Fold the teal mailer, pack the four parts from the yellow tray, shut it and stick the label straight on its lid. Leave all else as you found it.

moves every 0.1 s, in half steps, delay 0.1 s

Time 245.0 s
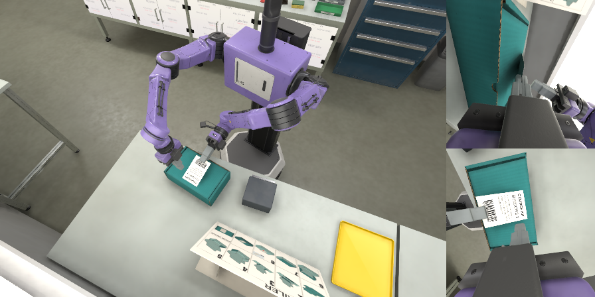C559 R454707352522597487446501416000e441654442 L471714364447526419486403478000e541640368

R552556466
R534550480 L500506503
R522540487
R511534494
R505528497
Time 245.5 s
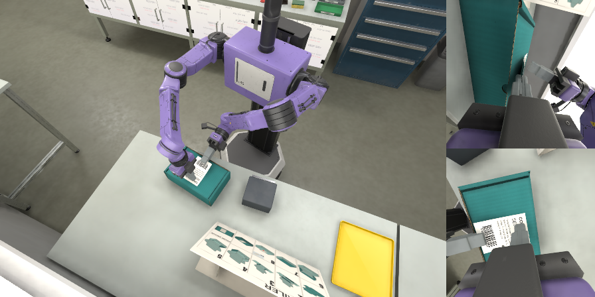C559 R462717346522597487445501416000e446660437 L471717365447526419486403478000e540641368

R501520499
R500512500
hold
hold
L500494500
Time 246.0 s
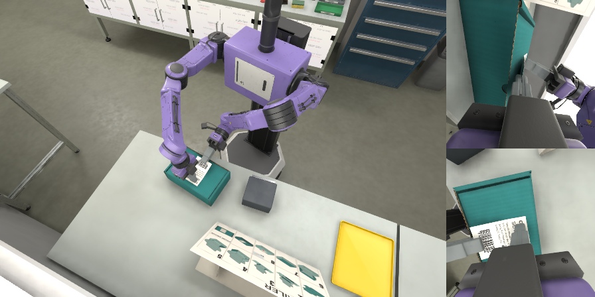C559 R463719346521597486445500416000e446661437 L471717365447526419486403478000e540641368

L500490500500500500512
L500490500
L501494501
L511492515
L523486534501500499500
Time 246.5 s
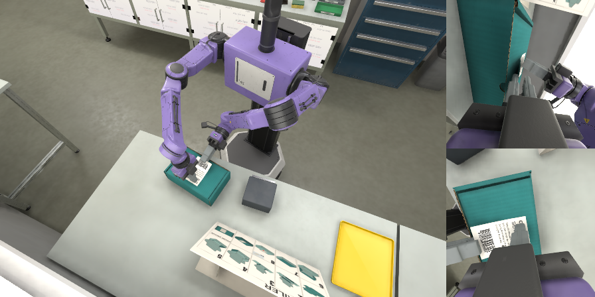C559 R463719346521597486445500416000e446661437 L472715366447526419486403478013e541640369

L543472551508500494500
R500508500 L556460558516500488500
R502494504 L560450547526500483500
R506478508501500499528 L560446535533500478500
R514464523 L557442526537500477500
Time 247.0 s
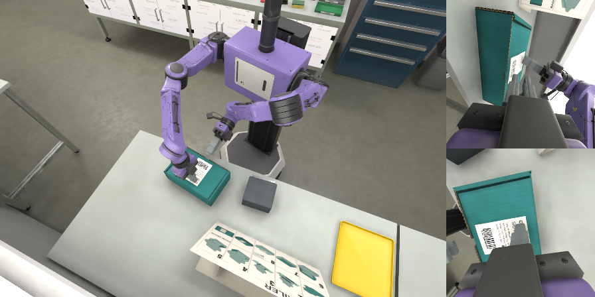C559 R463719346521597486446500416000e446660437 L480710375448534421481406471013e545634368

R526458539 L557442526538500475540
R539472559 L551446524534500477540
R542490567e452476548 L544454520530500481540e582506468
R533514553 L533466514523500486522e561508477
R520532531 L523474510518500489500e543508485
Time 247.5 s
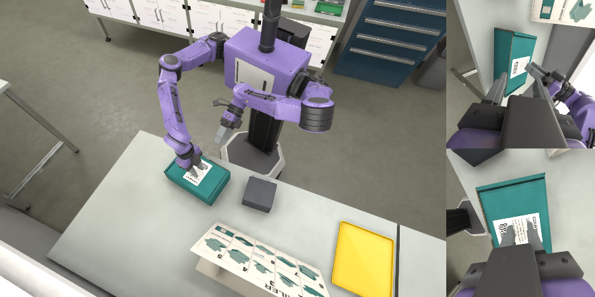C559 R469714355522597486445500416028e438654445 L491698380456561434467421449069e568632358

R508542512 L516484506
R502544504500500500500
R500532503
hold
hold
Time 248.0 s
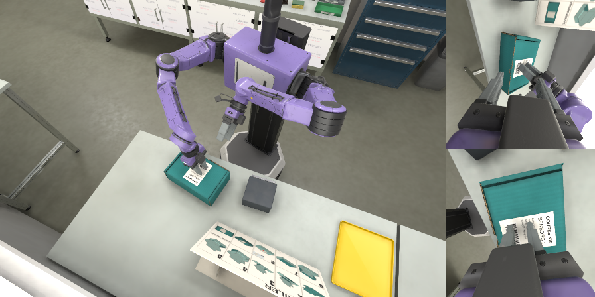C559 R471719358522597485445499416028e436656446 L494695381459567438463425444070e571632357

R500510500 L497502497
R500490500 L497502497
R497464503504500498540
R478430515501500499540e488470519
R455406530500500500521e475462537
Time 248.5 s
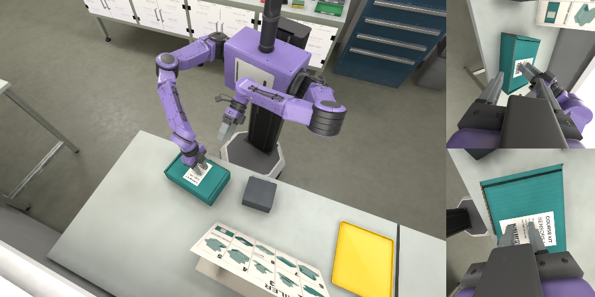C559 R470718358521597486445500416049e436655446 L494695381459567438463425444070e571632357

R429408550500500500500e461464556
R409418561e456468568
R398430567e454474576
R394436569e458478578
R403442564e466482569
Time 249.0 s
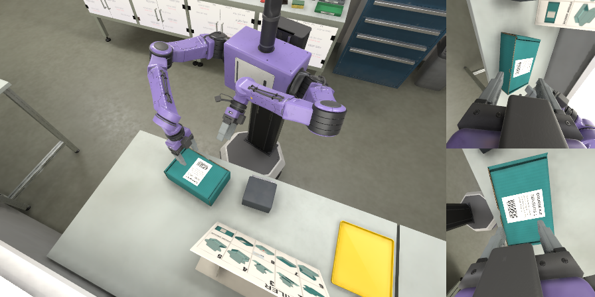C559 R455700368522597485445500416070e427648460 L494695381459567438463425444070e571632357

R418450556e475486558
R436460545e483490544
R452472533
R470482519
hold
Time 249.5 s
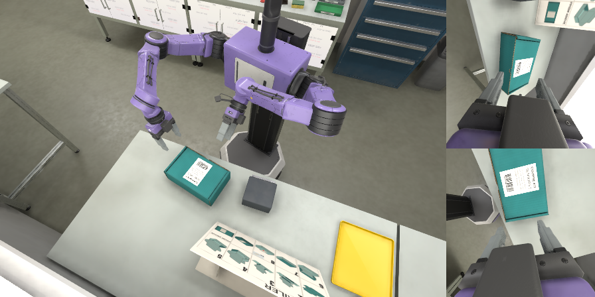C559 R440691378522597486445500416070e424646469 L494695381459567438463425444070e571632357

hold
hold
hold
hold
hold
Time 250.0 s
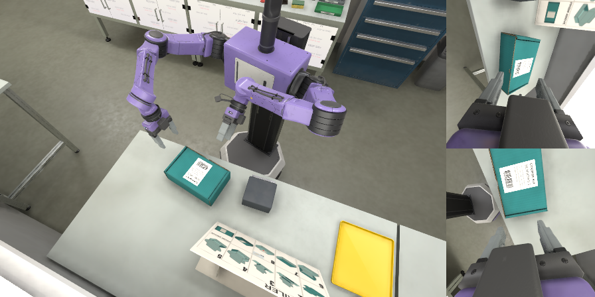C559 R439691378522597486445500416070e424645470 L494695381459567438464425444070e571632357

hold
hold
hold
hold
hold
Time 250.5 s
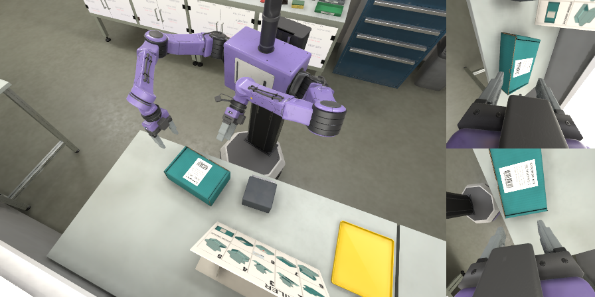C559 R439691378522597486445500416070e424645470 L494695381459567438464425444070e571632357

done
